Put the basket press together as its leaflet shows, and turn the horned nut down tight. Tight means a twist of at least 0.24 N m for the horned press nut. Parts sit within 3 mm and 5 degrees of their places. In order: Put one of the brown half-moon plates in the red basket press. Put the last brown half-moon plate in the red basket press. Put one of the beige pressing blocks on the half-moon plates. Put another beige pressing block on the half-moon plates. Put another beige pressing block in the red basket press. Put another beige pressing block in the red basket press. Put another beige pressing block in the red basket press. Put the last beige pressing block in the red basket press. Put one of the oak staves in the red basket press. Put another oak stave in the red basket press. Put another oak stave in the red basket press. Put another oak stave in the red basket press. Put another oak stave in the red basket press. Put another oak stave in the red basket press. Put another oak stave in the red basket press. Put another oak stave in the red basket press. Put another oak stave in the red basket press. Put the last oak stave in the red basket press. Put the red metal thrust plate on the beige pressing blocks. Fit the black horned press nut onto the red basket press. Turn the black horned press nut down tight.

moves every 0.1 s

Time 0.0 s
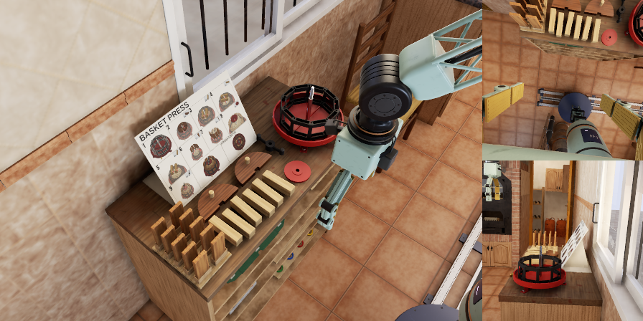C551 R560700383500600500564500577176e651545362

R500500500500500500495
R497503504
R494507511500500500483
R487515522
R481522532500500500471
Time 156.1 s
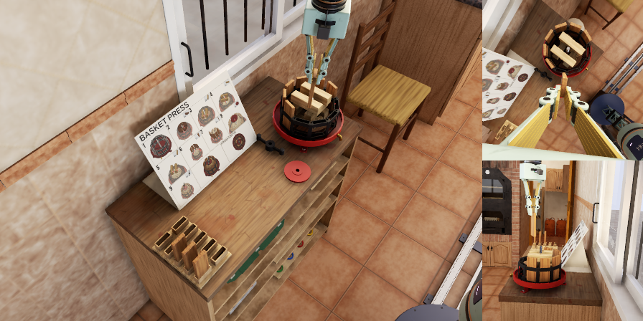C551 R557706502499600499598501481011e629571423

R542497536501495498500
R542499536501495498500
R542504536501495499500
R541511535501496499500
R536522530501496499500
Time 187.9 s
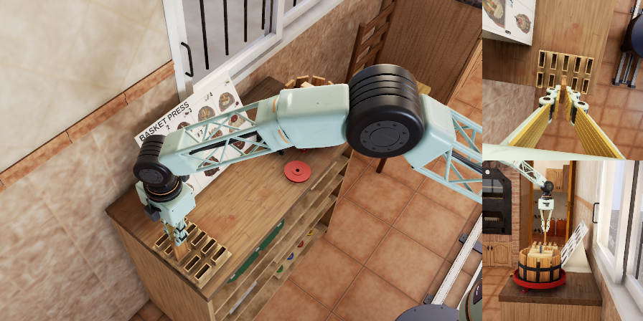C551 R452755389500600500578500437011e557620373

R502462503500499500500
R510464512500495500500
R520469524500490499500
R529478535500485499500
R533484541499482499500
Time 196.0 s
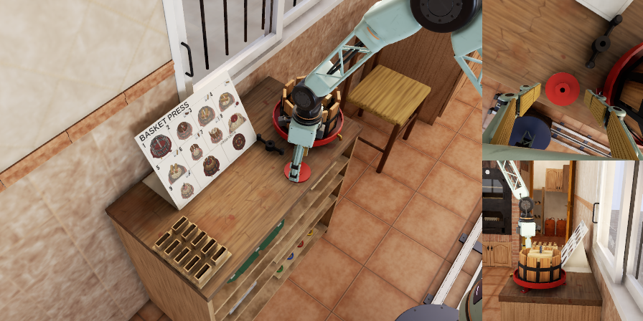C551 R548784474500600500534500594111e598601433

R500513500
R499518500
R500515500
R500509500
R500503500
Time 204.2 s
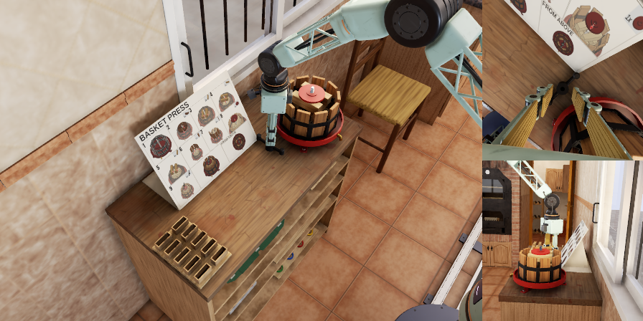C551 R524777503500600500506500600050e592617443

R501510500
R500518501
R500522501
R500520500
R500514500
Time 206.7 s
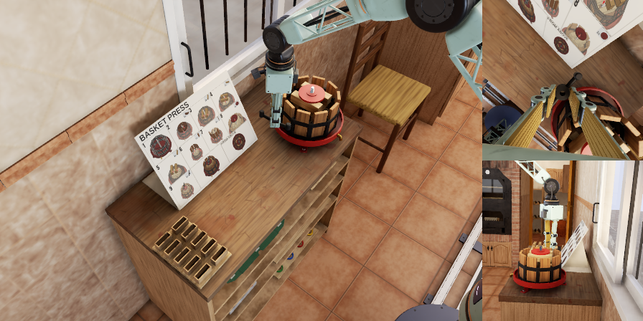C551 R528755506500600500504500600034e599605440

R517450513500496500500
R523454517499496499500
R529462524499495499500
R535472528499493499500
R540481532500492499500
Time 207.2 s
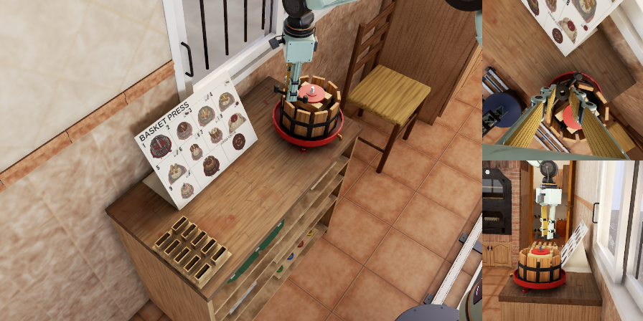C551 R542735517499600500494500600034e612594441

R542488533500492499500
R542494533500493499500
R539500530500493498500
R528506522500495498500
R516510512501497499500
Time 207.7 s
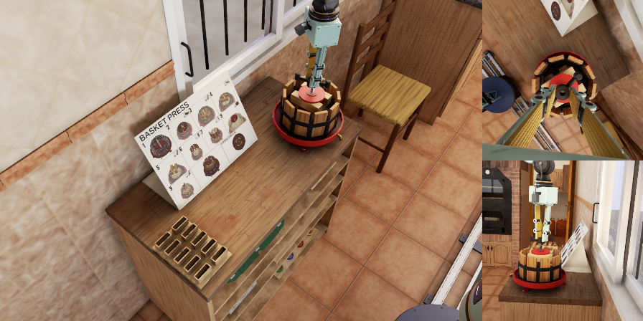C551 R561734531500600498482502598034e623594449

R506507504501499499500
hold
hold
hold
R500502500
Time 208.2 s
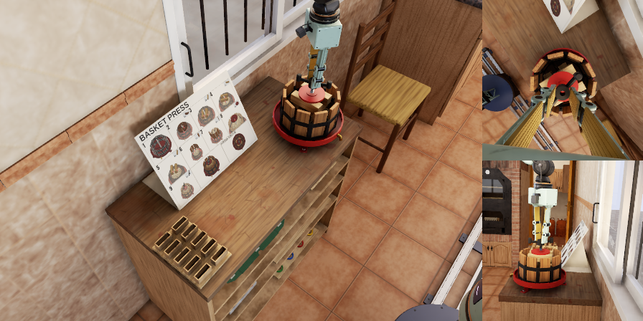C551 R562735532501600499482501598034e623594450

R500504500501500501500
R500506500
R500506499
R500507500
R499507500
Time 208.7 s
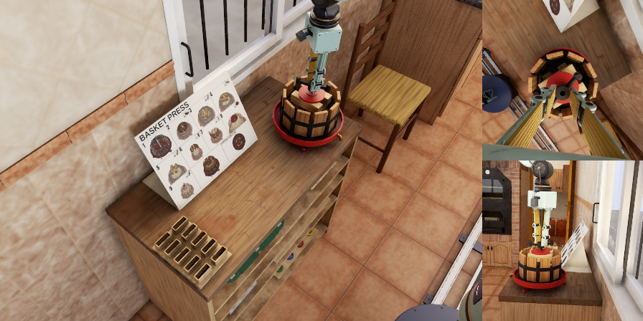C551 R562739532500600500482500598034e623595450

R500504500
hold
hold
R500501500500500500510
hold
hold
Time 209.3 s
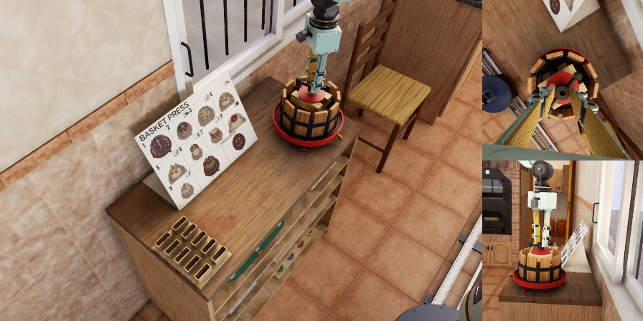C551 R562740532500600500482500598045e623595451

hold
R500496500
R500489500
R501486504500500500487
R503490510
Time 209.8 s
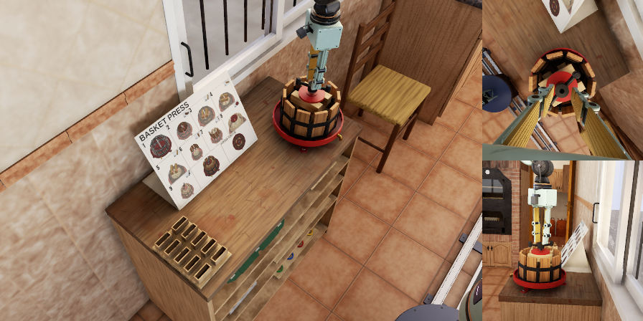C551 R562736533500600500482500598042e623594450

R506496517500500500468
R508499522
R510500522500500500477
R512504518
R516506508500499500500
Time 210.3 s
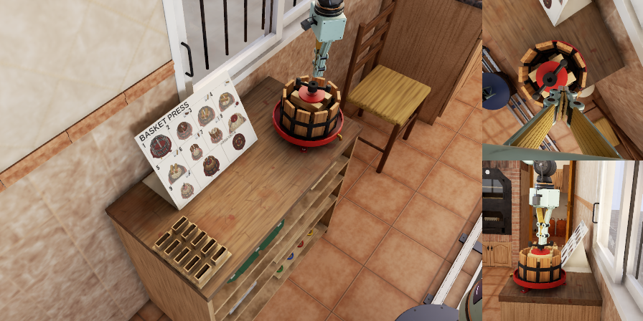C551 R567736542500600499481501598000e626598456

R521507496501497501500
R523507480501496501500
R520503464501494500500
R508500455501493499500
R491499452500493499500
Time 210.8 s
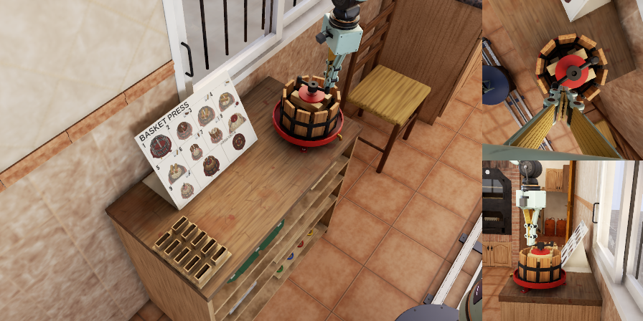C551 R575738528499600501472498596000e631588448

R474500459499493499500
R459501471498492498500
R451501489498492499500
R449502508498493499500
R458500526499493500500
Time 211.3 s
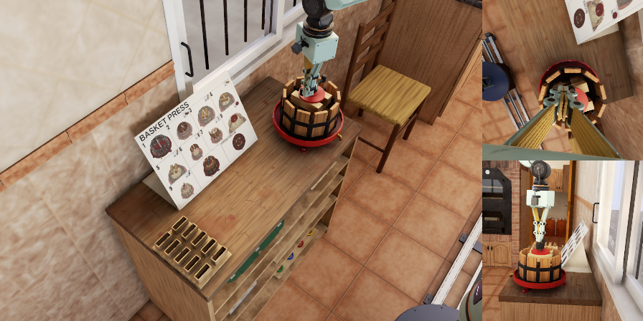C551 R553738521501600500460500591000e619591443

R469502541499492501500
R487503549500492502500
R506504552500493502500
R525501545501493502500
R540500533501492502500
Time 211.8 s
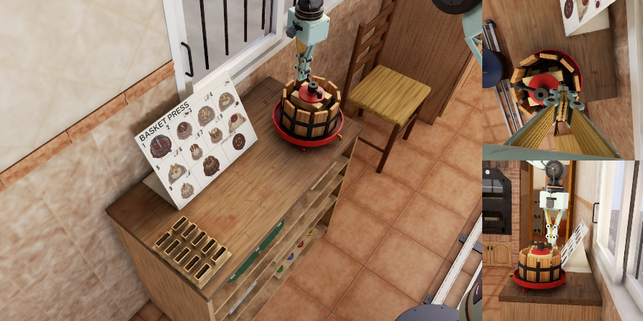C551 R554739543501600499447502585000e616607457

R548500516502492502500
R551500497502493501500
R544499477501493500500
R533499462500493499500
R516500453500493499500
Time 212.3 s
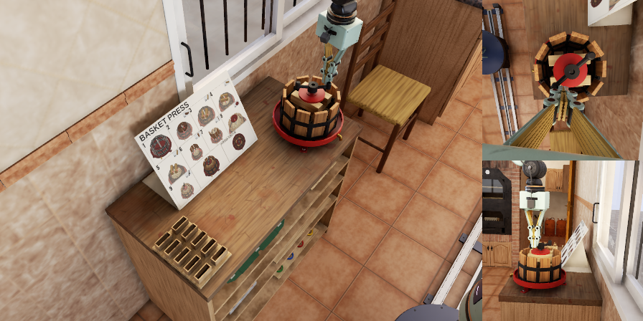C551 R576739535499600500436499577000e631592453

R497500450500492498500
R478500455499492498500
R462500466498493498500
R453501483498493499500
R449501501498492499500
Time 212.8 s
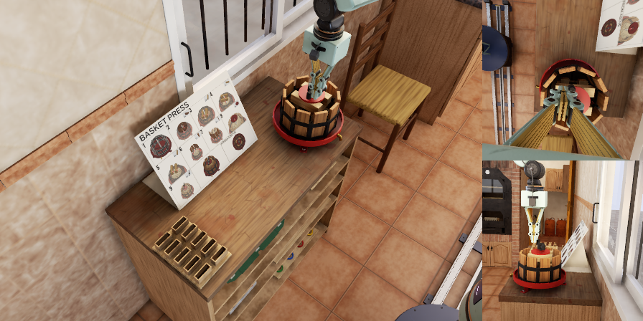C551 R560739518500600501426499568000e624587442

R454501521499492500500
R464502536499493501500
R482503546499493502500
R501503550500493502500
R515501544501493502500
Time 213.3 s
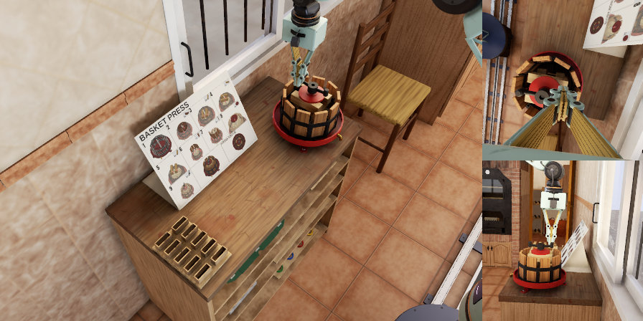C551 R550740537501600499418502557000e615604453

R520500531501495502500
R515500517501497502500
R508500507502499501500
hold
hold
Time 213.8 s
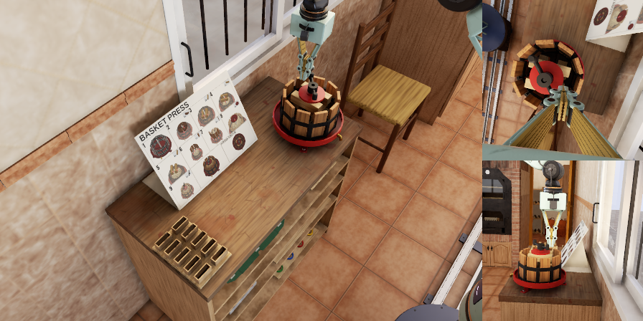C551 R555740543500600500416500554000e619606458

hold
hold
R508500504
R519500507
R535500503
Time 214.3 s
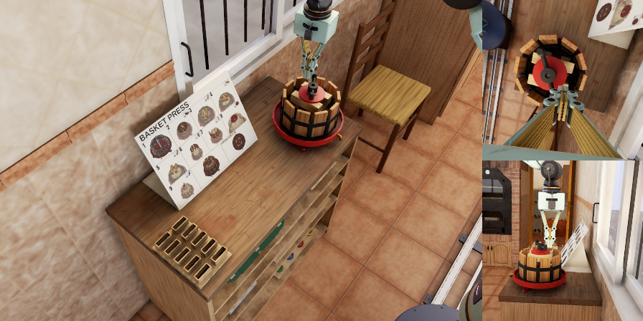C551 R560740545500600500416500554000e621605458

R545500494
R543500479
R533501465
R514500453
R498499450
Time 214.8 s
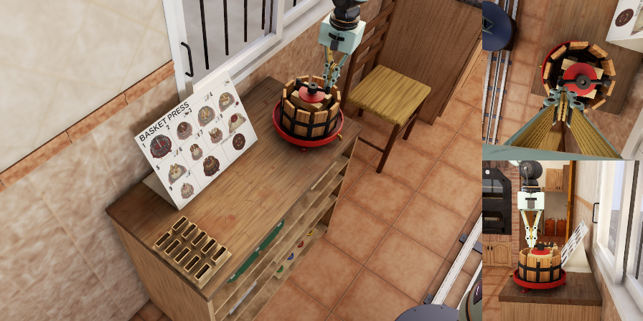C551 R576740530498600501416498554000e631589450

R478500456
R464501465
R452500482
R449501499
R454501520
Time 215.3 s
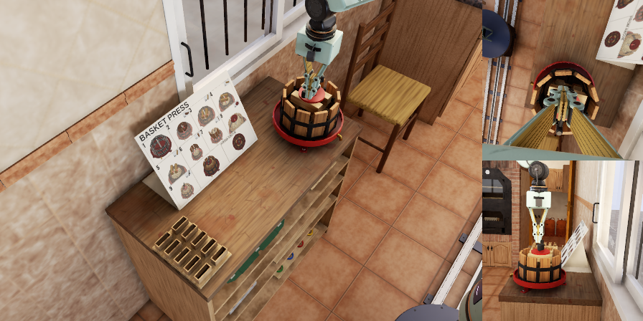C551 R555740519501600501416500554000e620590442

R464503534
R480503546
R496502551
R517501548
R533501540
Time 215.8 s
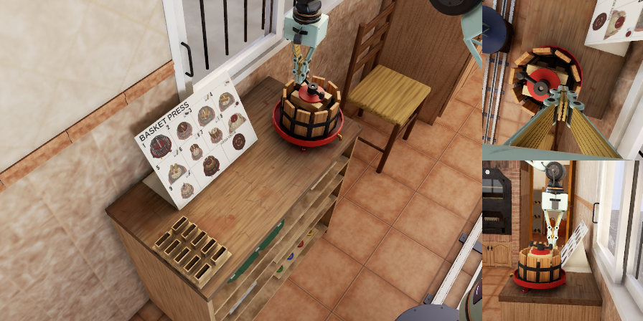C551 R552741542501600499416502554000e615607456

R545500524
R550500506
R547500486
R540500470
R524500457
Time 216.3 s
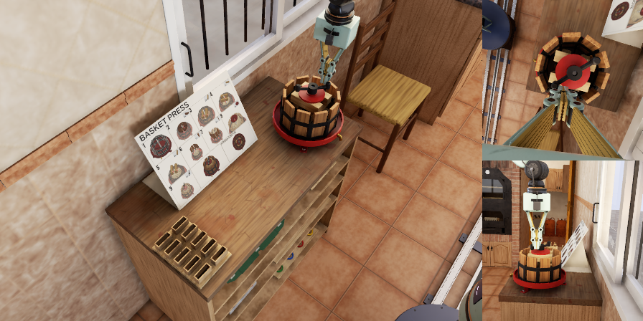C551 R575741537498600500416498554000e630595455

R508499451
R487500452
R470500459
R456501474
R450501490
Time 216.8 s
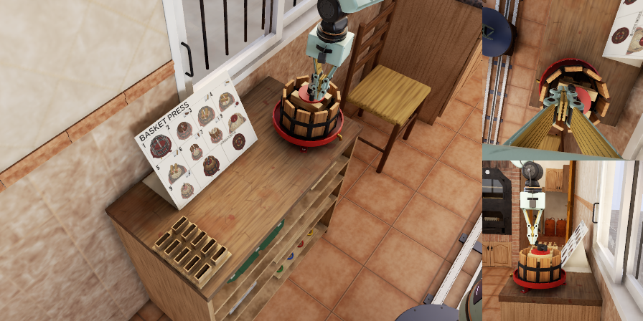C551 R563741518500600501416499554000e625587442

R451501511
R458502527
R472502542
R488502549
R508501550
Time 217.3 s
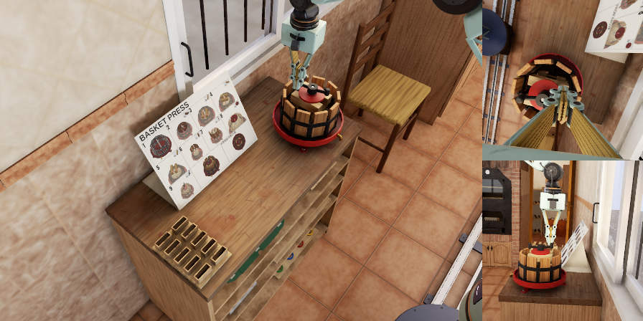C551 R548741535502600499416502554000e614603452

R525502546
R540501531
R548500515
R548500493
R542499477
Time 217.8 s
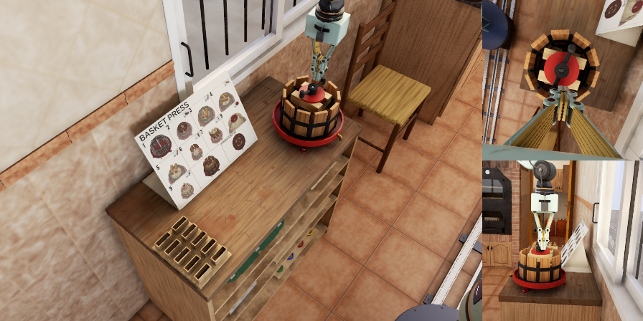C551 R569741543499600500416499554000e626601458

R529500470
R516500471
R506501476
R502500480
R498499484
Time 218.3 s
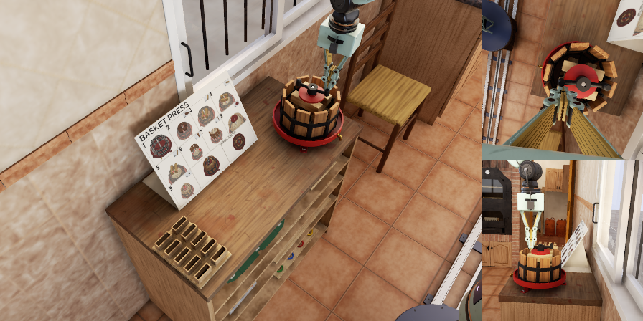C551 R576741530499600501416498554000e631589449

R497500487
R498500491
hold
hold
R498500496
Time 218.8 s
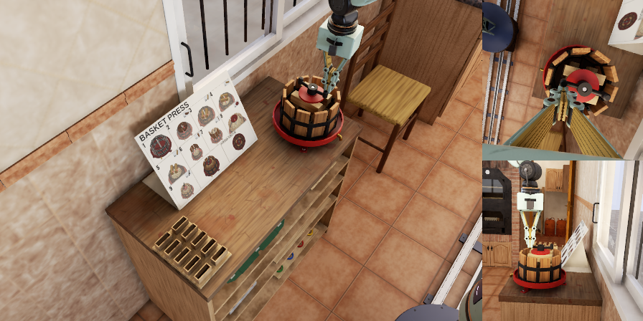C551 R575741528500600501416499554000e630588448

R497500493
R496500491
R496500490
hold
hold
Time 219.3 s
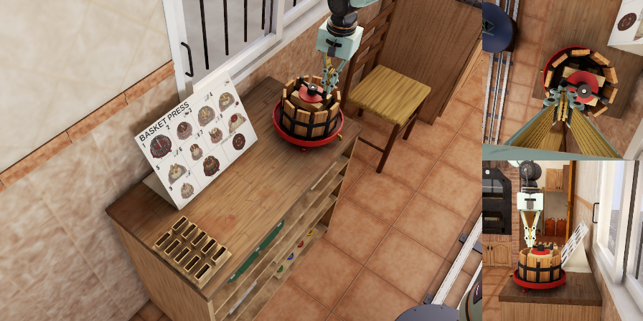C551 R574741527500600502416499555000e630587447

hold
R501500499
R503498504
R503491506
R502481505499500500510
R502467502
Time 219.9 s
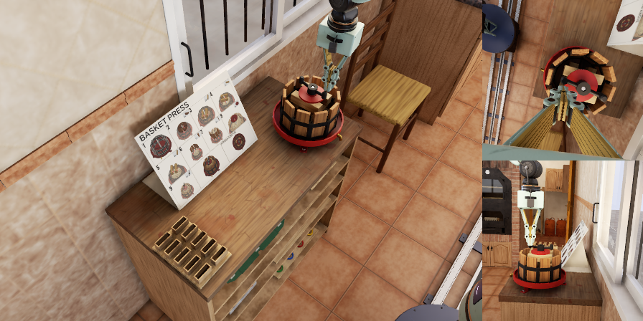C551 R575738528500600500416500554000e631587447

R503457499500500500531
R506455497
R509458495500500500536
R509461495
R509462495499500499517
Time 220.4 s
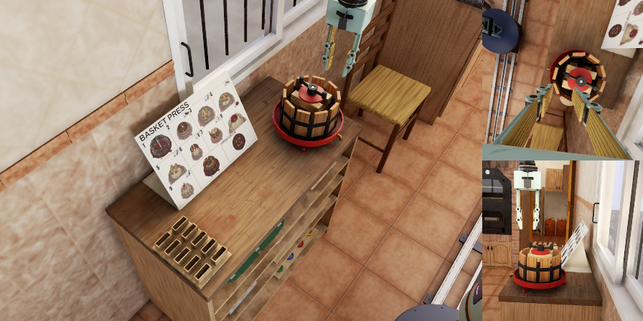C551 R578716526499600501416499554052e638577439

R506470497
R504481498
R502492499
R501498500
hold
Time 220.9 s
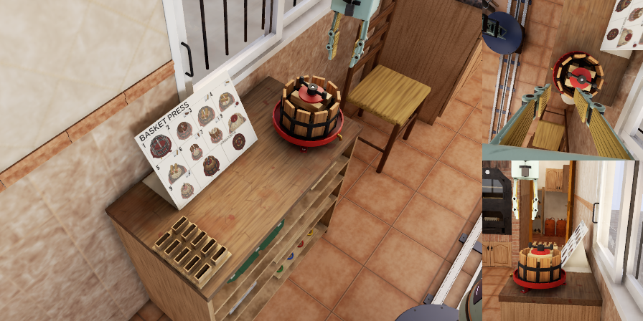C551 R581706525500600500416500554060e641573436

hold
hold
hold
hold
hold
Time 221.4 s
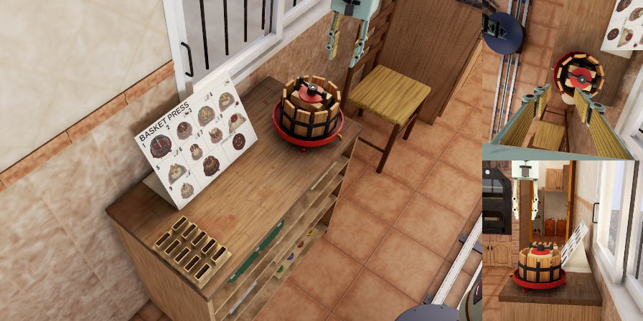C551 R581706525500600500416500554060e640574436

hold
hold
hold
hold
hold
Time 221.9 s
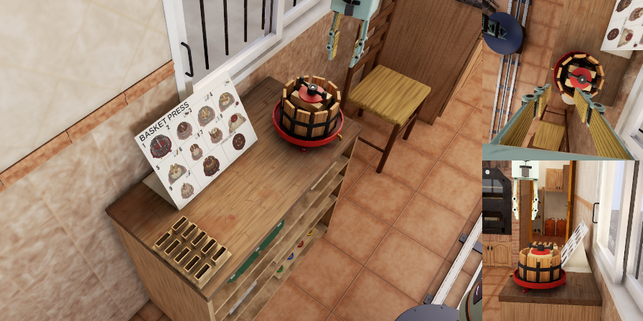C551 R581706525500600500416500554060e640574436

done
